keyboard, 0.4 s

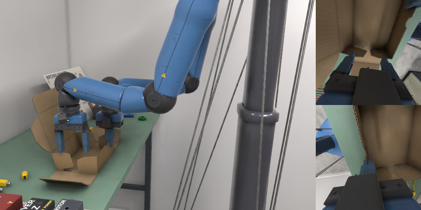R -175 421 1051, -1 100 0, -99 -1 13, 3. L -274 389 911, 7 100 -1, 99 -7 -14, 79. Base. Camera 478, 1 24 97, 100 -3 0

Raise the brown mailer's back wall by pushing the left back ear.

R> x3 L> d10 f14 s2 i1 j5
